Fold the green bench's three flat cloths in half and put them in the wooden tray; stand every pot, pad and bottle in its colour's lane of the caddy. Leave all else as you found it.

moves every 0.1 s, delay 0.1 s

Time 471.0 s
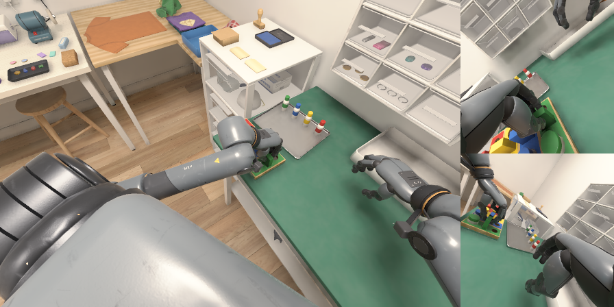C556 R591619308495595531486469594044t517517624i526577625m506577625r485577621e604595183 L532636339510599507418513445011t517468623i525440625m506440625r487458556e427612287

L500503500
L500502500
hold
hold
Lt501494499i500503500m500503499
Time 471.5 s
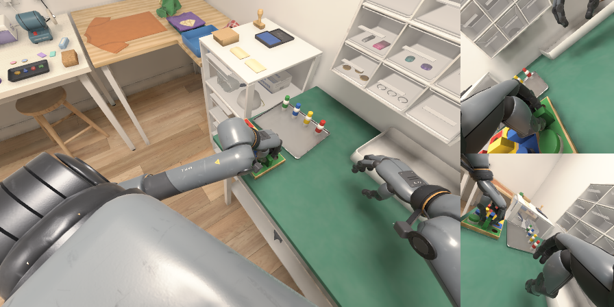C556 R591619308495595531486469594044t517517624i526577625m506577625r485577621e604595183 L532637339511599507418513445012t517468624i525440625m506440625r487458556e427612287

Lt499500500i500501500m500501500
Lt500501500i500499500m500499500
Lt500501500i500498500m500498500
Lt500502500i500497500m500497500
Lt500503500i500497500m500497500
Lt500505500i500495500m500495500r500501504
Lt500503500r500501505
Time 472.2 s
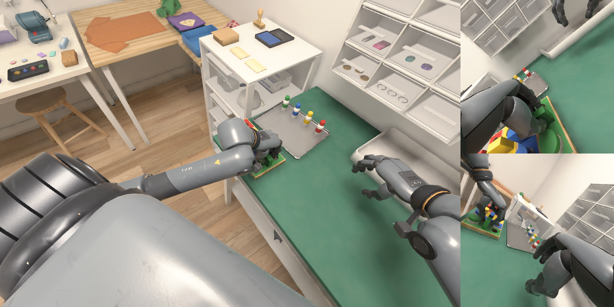C556 R591619308495595531486469594044t517517624i526577625m506577625r485577621e604595182 L532637339510599507418513445021t516472624i525436625m506435625r487458557e427612287

Lr500500506
Lr500501506
L500499500t501501500r500501505
L500497500
L500495500
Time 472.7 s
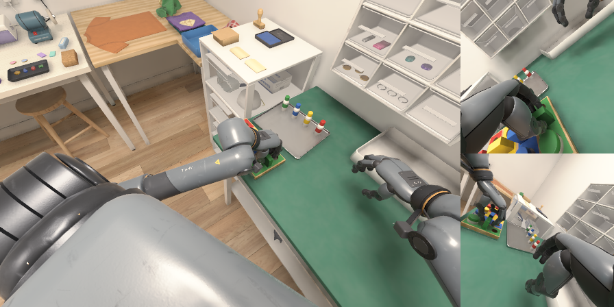C556 R591619308495595531486469594044t517517624i526577625m506577625r485577621e604595182 L532636339510599507418513445024t517474624i525433625m506433625r487460566e427612287

L500492500
L500490500
L500490500
L501491501
L501494501
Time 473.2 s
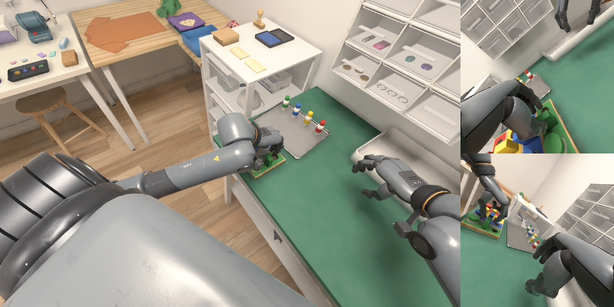C556 R591619308495595531486469594044t517517624i526577625m506577625r485577621e604595183 L532632339510599507418513445025t517474624i525433625m506433625r487460566e427611289

L501496500
L500498500
hold
hold
hold
L503497502
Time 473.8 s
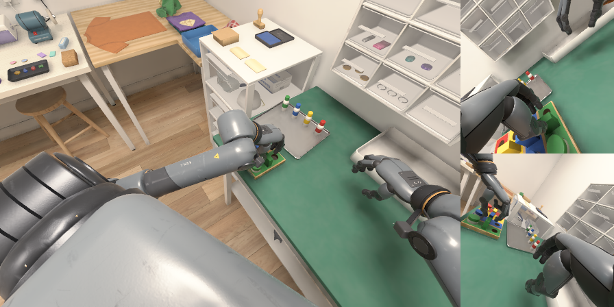C556 R591619308495595531486469594044t517517624i526577625m506577625r485577621e604595182 L532631339511599507418513445025t517474624i525433625m506433625r487460566e428611289

L507493504t500501500i500499500m500499500
L512490507
L517489510
L521492513
L524496516500499501500
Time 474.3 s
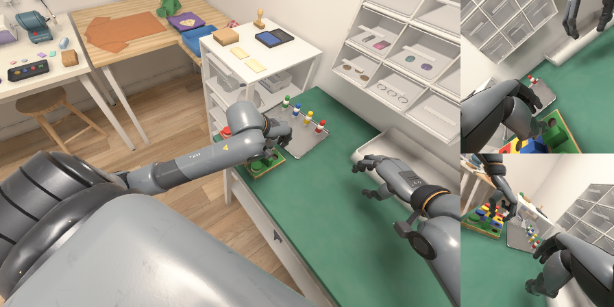C556 R591619308495595531486469594044t517517624i526577625m506577625r485577621e604595183 L540626344510599507418513445026t517475624i525432625m506432625r487460566e436611296

L527497518
L530497520500499500500
L533498522
L535499523500499500500
L535499524
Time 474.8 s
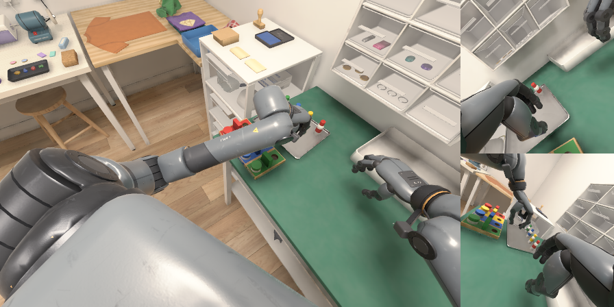C556 R591619308495595531486469594044t517517624i526577625m506577625r485577621e604595182 L557625356509599507419511443027t517475624i525432625m506432625r487460566e453609307

L535499524
L534499523500499500500
L531499521
L528499519
L524500516
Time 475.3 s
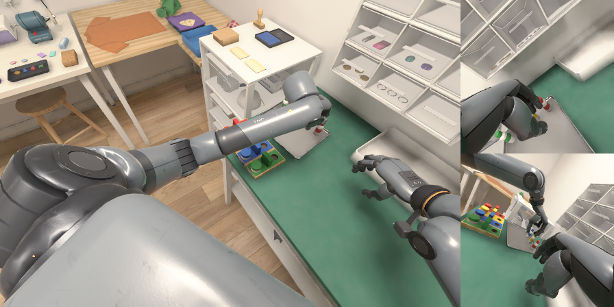C556 R591619308495595531486469594044t517517624i526577625m506577625r485577621e604595182 L574625368508599506419510442027t517475624i525432625m506432625r487460566e471601314

L521501514
L518503512
L516505511
L514507509
L509508506
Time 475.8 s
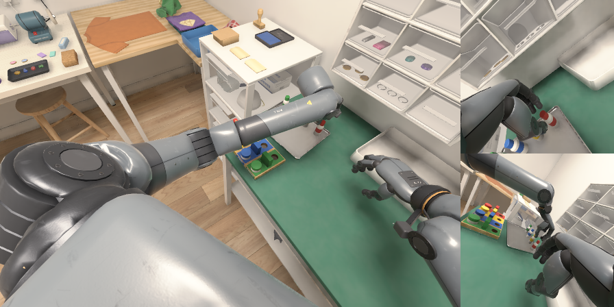C556 R591619308495595531486469594044t517517624i526577625m506577625r485577621e604595182 L584627375508599506419510442027t517475624i525432625m506432625r487460566e482596317

L505509502
L502508501
L500508501
L500508500
L500509500
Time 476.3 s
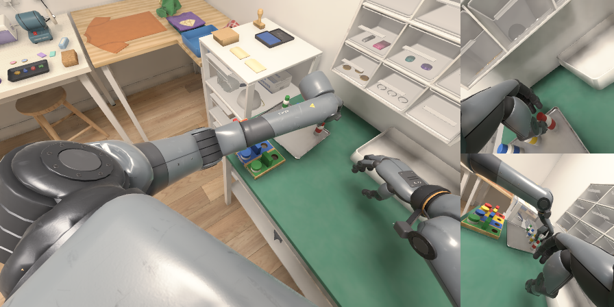C556 R591619308495595531486469594044t517517624i526577625m506577625r485577621e604595182 L586631376509599507419511442027t517475624i525432625m506432625r487460566e483596316

L500507500
L500505500
hold
hold
hold
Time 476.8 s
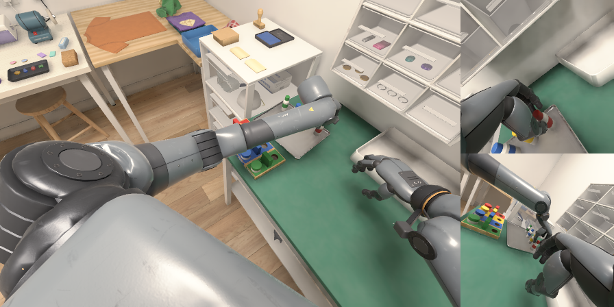C556 R591619308495595531486469594044t517517624i526577625m506577625r485577621e604595183 L586634376509599507419511442027t517475624i525432625m506432625r487460566e483596315

Lt500494500i499506500m500506500
hold
Li499507500m500506500
Lt500495500i499507500m500506500
Lt500496500i499507500m500506500
Lt499500500i500502499m500506499
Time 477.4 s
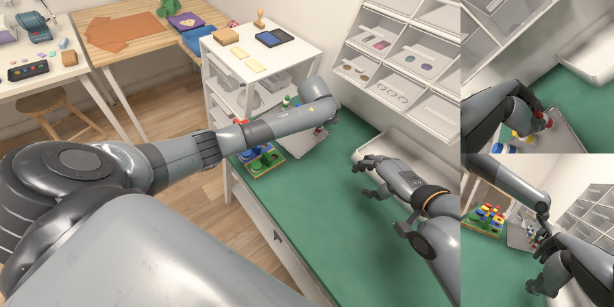C556 R591619308495595531486469594044t517517624i526577625m506577625r485577621e604595183 L586634376509599507419511442012t517469624i525441626m506441626r487460566e483596315

Lt500496499i500504499m500502499
Lt501491497i500505498m500502498r500500499
Lt501489497m500502498r500500497
Lt501491497m500503498
Lr500500497
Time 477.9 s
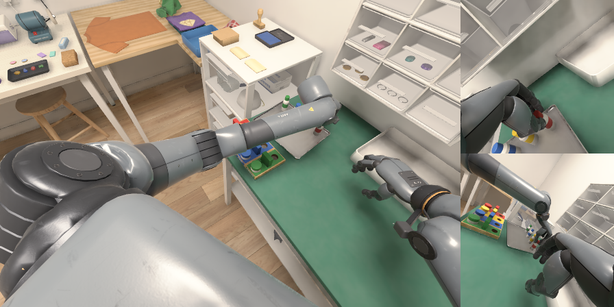C556 R591619308495595531486469594044t517517624i526577625m506577625r485577621e604595182 L586634376509599507419511442010t517468624i525442625m506441625r487460564e483596315

Li500505498m500504498r500500497
hold
Lt501491498r500500497
hold
L500499500t501490498i500506499r500499497
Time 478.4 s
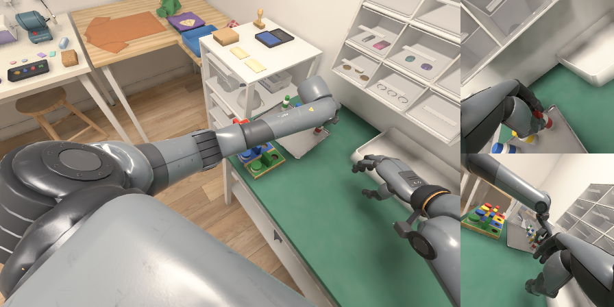C556 R591619308495595531486469594044t517517624i526577625m506577625r485577621e604595182 L586634376509599507419511442010t517468623i524442625m506442624r487460560e483596315

L500497500
L499494500r500499498
L499492500r500499499
L498491499t502489497i500506498r500499499
L496490498
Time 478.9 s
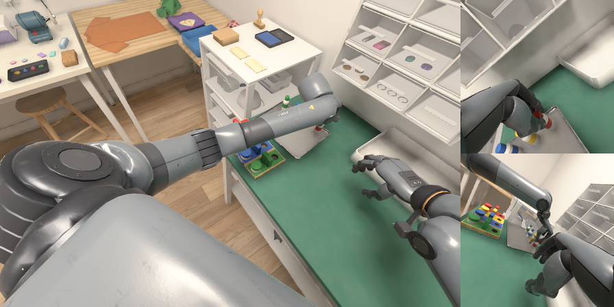C556 R591619308495595531486469594044t517517624i526577625m506577625r485577621e604595182 L585630375509599507419511442010t517468624i524442626m506441624r487458557e483596316

L491490495r500499499
L485489493
L481490492m500504499
L480493493e479507500
L478497495e478507500
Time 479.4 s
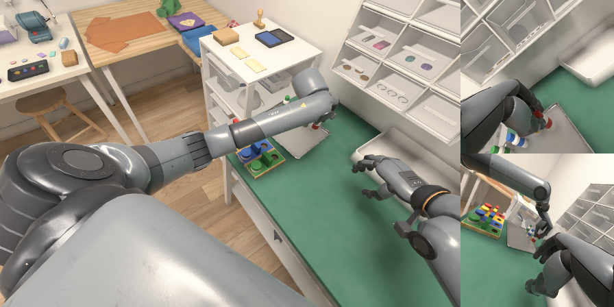C556 R591619308495595531486469594044t517517624i526577625m506577625r485577621e604595183 L577625372509599507419511442010t517468624i524442625m506441625r486457556e475599316

L476498497499500500500e478507499
L473498500
L471498503
L468499505
L466499506499499500500
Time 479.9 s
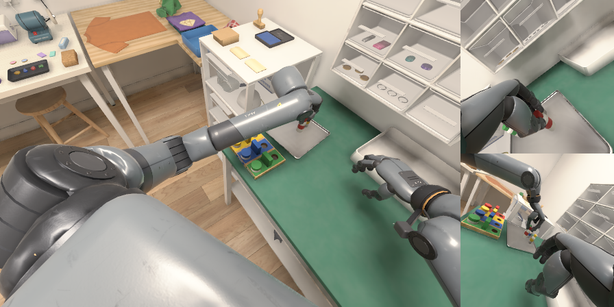C556 R591619308495595531486469594044t517517624i526577625m506577625r485577621e604595182 L562624372509599506419511442010t517468624i524442625m506441625r486457556e461603314

L465499507
L465499509
L464500510499500500500
L465500509
L466499509
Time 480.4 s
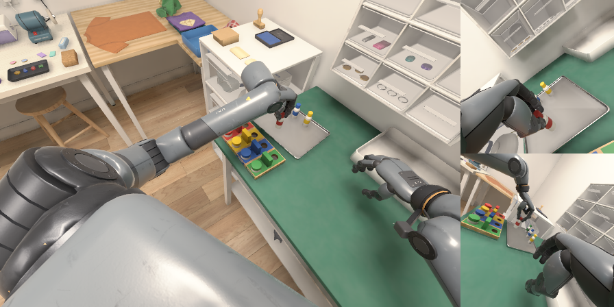C556 R591619308495595531486469594044t517517624i526577625m506577625r485577621e604595182 L542624376510599505420511441010t517468624i524442625m506441625r486457556e446604312

L467499509
L470499508
L472500507499500500500
L475500505
L478501504
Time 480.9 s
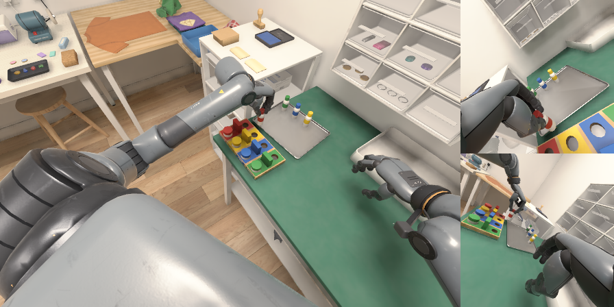C556 R591619308495595531486469594044t517517624i526577625m506577625r485577621e604595182 L526624380510599504420510441010t517468624i524442625m506441625r486457556e435602309

L480501503500500500500
L480502502
L483503502
L488504502
L492505501
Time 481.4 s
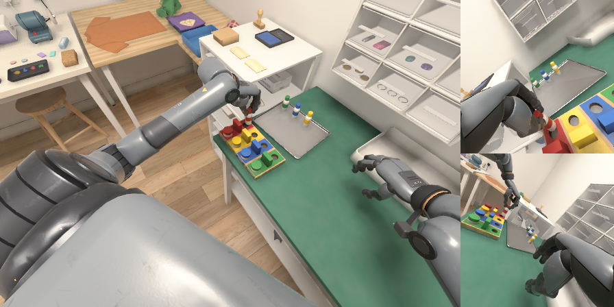C556 R591619308495595531486469594044t517517624i526577625m506577625r485577621e604595182 L517625381510599504420511441010t517468624i524442625m506441625r486457556e428601306

L495506500
L498505500
L499504500
L500503500
hold
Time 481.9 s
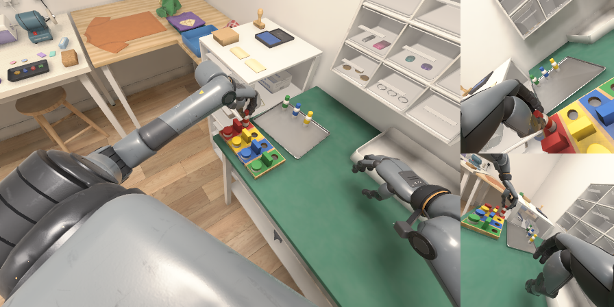C556 R591619308495595531486469594044t517517624i526577625m506577625r485577621e604595182 L515628381510599504420510441010t517468624i524442625m506441625r486457556e428602305

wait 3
L500500500
L500501500
L500502501
L500502501
L500502500
L500502500
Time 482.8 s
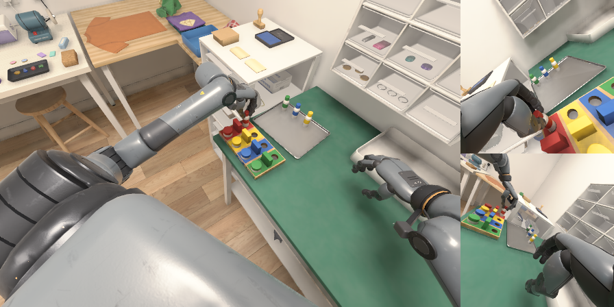C556 R591619308495595531486469594044t517517624i526577625m506577625r485577621e604595182 L515629382510599504420510441010t517468624i524442625m506441625r486457556e428602305

L500502500
L500502500
L500503500
L500503500t503488496i499507497
L500503500
